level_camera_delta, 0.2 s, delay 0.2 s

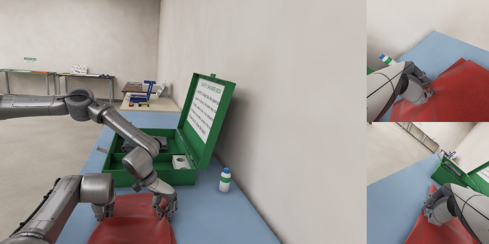R -236 538 628, -1 100 6, -18 -6 98, 0, tips 20 55 129, 27 59 134, 6 67 136, -11 59 131. L -31 541 666, -5 100 -1, -98 -5 -18, 0, tips 19 -49 131, 25 -64 135, 7 -64 135, -11 -60 131. Base. Camera 557, 2 26 96, 100 -8 0

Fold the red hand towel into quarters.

R500499500499500500500t503526484i494480491m500482493r500499500 L500499500500500500500t504467481i496527488m499514495r500502500
